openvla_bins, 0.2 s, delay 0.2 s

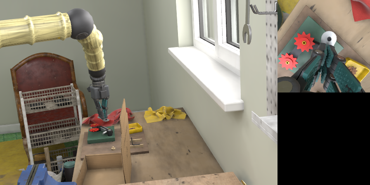R -179 109 2086, 10 96 25, 87 -21 46, 2. Base. Camera 720, -9 -96 -25

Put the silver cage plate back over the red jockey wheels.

116 130 120 131 153 133 0 128 128 128
